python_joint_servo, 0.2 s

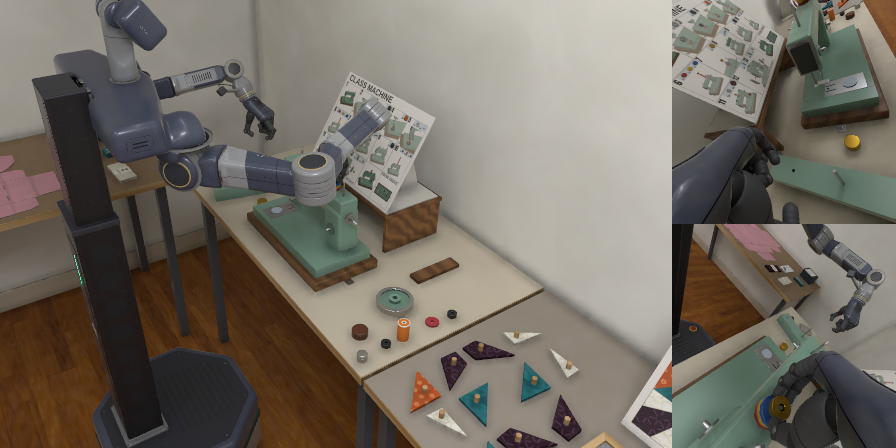R joints 45 92 -85 71 127 -89 -79, 493 -184 1044, -1 0 -100, -28 96 0, 21, tips 15 30 123, 24 65 125, 7 66 124, -10 40 63, -21 39 57. L joints 65 72 -78 76 102 -77 -52, 504 298 950, -9 -5 -99, -50 87 0, 29, tips 16 -16 107, 16 -78 108, 6 -43 74, -10 -40 66, -21 -39 59. Torso joints 591. Base. Camera -303 -1429 1879, 45 70 -56, 84 -54 1
right.servo_j([0.786, 1.612, -1.476, 1.234, 2.216, -1.561, -1.376])
right.gripper.move(0.021)
right.move_thumb(0.015, 0.030, 0.123)
right.move_index(0.024, 0.065, 0.125)
right.move_middle(0.007, 0.066, 0.124)
right.move_ring(-0.010, 0.040, 0.063)
right.move_little(-0.021, 0.039, 0.057)
left.servo_j([1.131, 1.262, -1.370, 1.326, 1.786, -1.350, -0.903])
left.gripper.move(0.029)
left.move_thumb(0.016, -0.016, 0.107)
left.move_index(0.016, -0.078, 0.108)
left.move_middle(0.006, -0.043, 0.074)
left.move_ring(-0.010, -0.040, 0.066)
left.move_little(-0.021, -0.039, 0.059)
torso.move(0.591)
base.move(0.000, 0.000, 0.000)

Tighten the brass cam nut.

right.servo_j([0.959, 1.657, -1.508, 1.479, 2.151, -1.228, -0.924])
right.gripper.move(0.006)
right.move_thumb(0.017, 0.041, 0.121)
right.move_index(0.023, 0.057, 0.123)
right.move_middle(0.006, 0.059, 0.123)
right.move_ring(-0.010, 0.040, 0.060)
right.move_little(-0.020, 0.040, 0.055)
left.servo_j([1.129, 1.265, -1.368, 1.326, 1.788, -1.351, -0.901])
left.move_thumb(0.015, -0.017, 0.107)
left.move_index(0.015, -0.078, 0.108)
left.move_middle(0.006, -0.044, 0.073)
torso.move(0.589)
